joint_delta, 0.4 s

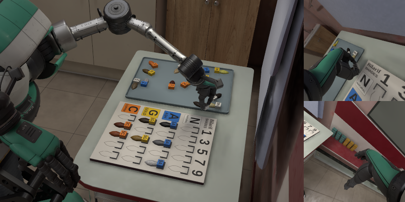R joints 142 82 -74 113 -84 104 -148, 420 -350 329, 0 0 -100, 100 0 0, 96, tips 15 -12 123, 21 106 124, 4 106 125, -13 107 122, -28 104 102. L joints 127 37 -120 76 77 -84 101, 669 301 63, -2 -5 -100, -45 -89 5, 8, tips 15 -32 124, 16 -65 125, 7 -45 63, -10 -41 57, -22 -41 51. Torso joints 137. Base. Camera 752 -830 950, -19 76 -62, 97 26 2

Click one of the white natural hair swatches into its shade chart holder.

R499502499502500499500500 L441324550378600361730492t502480493i502521493m500500500r500498499l500499499 B500500500
